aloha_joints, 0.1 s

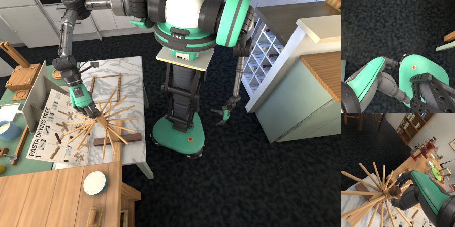R joints 96 73 -107 105 100 -43 -20, 473 -264 1122, 0 -1 -100, 70 72 -1, 40, tips 16 20 124, 24 74 126, 6 75 125, -10 40 66, -22 39 60. L joints -45 12 8 70 70 -25 6, -1 282 657, -5 -69 -72, -48 -62 62, 96, tips 15 12 123, 21 -106 124, 4 -106 125, -13 -107 122, -28 -104 102. Torso joints 456. Base. Camera 698 232 1718, -48 -23 -85, -39 92 -3
[-0.783, 0.214, 0.139, 1.214, 1.226, -0.435, 0.098, 1.00, 0.015, 0.012, 0.123, 0.021, -0.106, 0.124, 0.004, -0.106, 0.125, -0.013, -0.107, 0.122, -0.028, -0.104, 0.102, 1.678, 1.272, -1.873, 1.834, 1.746, -0.755, -0.347, 0.41, 0.016, 0.020, 0.124, 0.024, 0.074, 0.126, 0.006, 0.075, 0.125, -0.010, 0.040, 0.066, -0.022, 0.039, 0.060, 0.456, 0.000, 0.000, 0.000]

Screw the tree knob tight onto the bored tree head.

[-0.783, 0.214, 0.139, 1.214, 1.226, -0.435, 0.098, 1.00, 0.015, 0.012, 0.123, 0.021, -0.106, 0.124, 0.004, -0.106, 0.125, -0.013, -0.107, 0.122, -0.028, -0.104, 0.102, 1.592, 1.181, -1.775, 1.635, 2.092, -0.957, -0.969, 0.41, 0.016, 0.020, 0.124, 0.024, 0.074, 0.126, 0.006, 0.075, 0.125, -0.010, 0.041, 0.066, -0.021, 0.039, 0.060, 0.456, 0.000, 0.000, 0.000]
